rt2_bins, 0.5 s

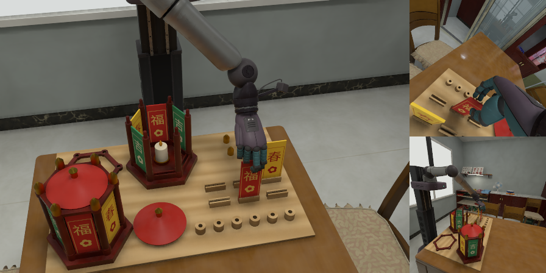R 644 174 953, 0 0 -100, 100 -1 0, 24, tips 15 28 124, 24 66 125, 6 66 125, -10 40 66, -21 39 60. Base. Camera 1427 -115 1756, -74 15 -65, 19 98 0

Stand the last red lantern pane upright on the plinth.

0 128 127 128 128 128 128 225 129 137 125 127 124 126 127 124 126 128 128 128 128 128 128 128 128 128
